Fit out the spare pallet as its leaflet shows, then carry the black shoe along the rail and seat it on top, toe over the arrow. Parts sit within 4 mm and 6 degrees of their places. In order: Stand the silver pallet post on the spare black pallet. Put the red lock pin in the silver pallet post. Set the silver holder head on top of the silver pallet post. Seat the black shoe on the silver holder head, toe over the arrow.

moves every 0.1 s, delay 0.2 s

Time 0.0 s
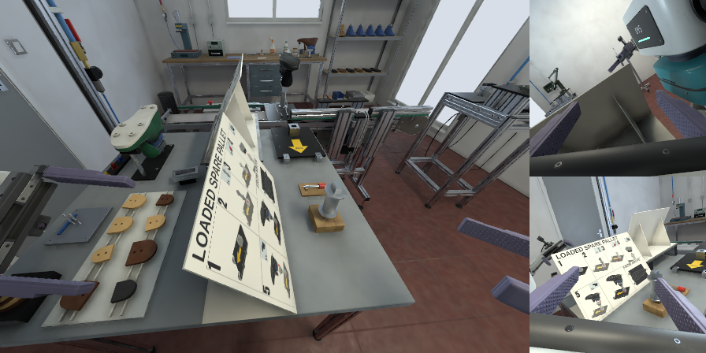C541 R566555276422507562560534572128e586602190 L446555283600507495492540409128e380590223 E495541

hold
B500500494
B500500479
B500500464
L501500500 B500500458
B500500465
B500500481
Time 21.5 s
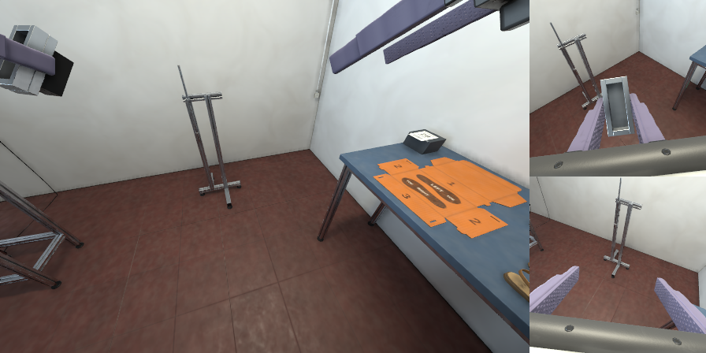C541 R538513332454557568583500555128e614534282 L418513324522557579596500473040e368538251 E495541

R499500500 B515501530
B517500533
B519500536
B521501540
B522501543
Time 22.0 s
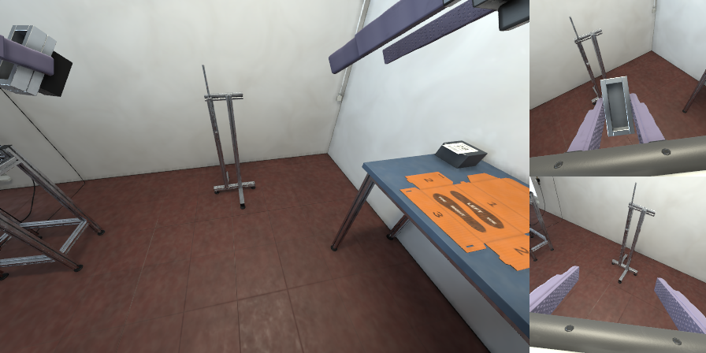C541 R538513332455557568583500555128e613534285 L418513324522557579596500473040e367538249 E495541

B524501546
B526501549
R500500501 B527501553
B529502556
L499499499 B530502558
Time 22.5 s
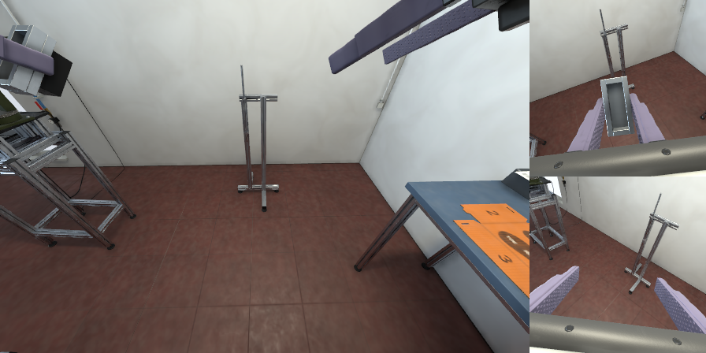C541 R538513332454557568583500555128e612534286 L418513324522557579596500473040e367538249 E495541

B531502561
B533502564
B534502566
R499500500 B535502568
B537502571
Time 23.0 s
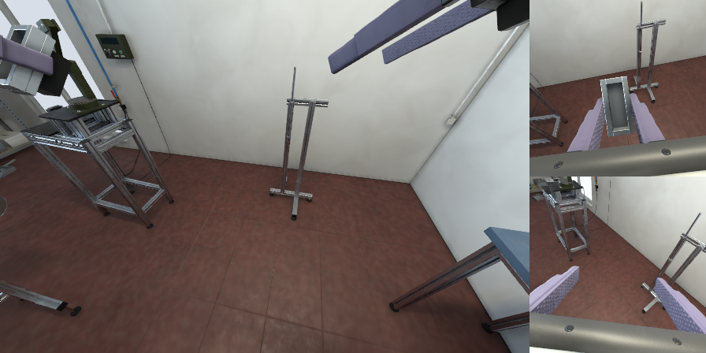C541 R538513332454557568583500555128e612534287 L418513323522557579596500473040e366538249 E495541

B538502573
B538503574
B539503576
B541503578
B541503580
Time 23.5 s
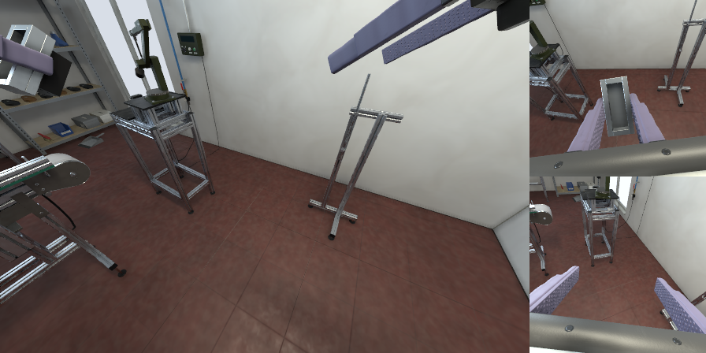C541 R538513332454557568583500555128e614534282 L418513323522557579596500473040e368538250 E495541

L500500500 B542503581
B542503582
B543503583
B543504584
B544504585
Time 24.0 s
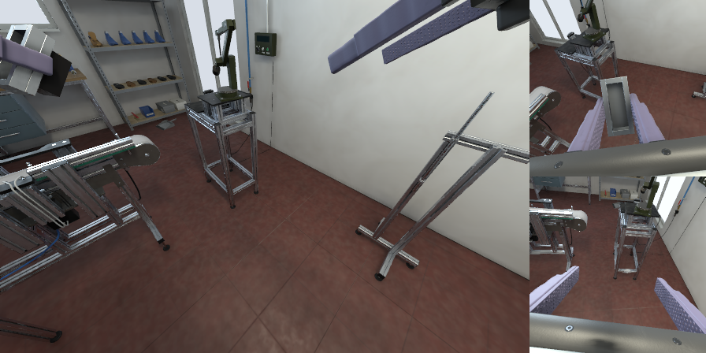C541 R538513332454557568583500555128e611534288 L418513323522557579596500473040e366538248 E495541

B544503585
B544503586
B544503586
B545504586
B545504586
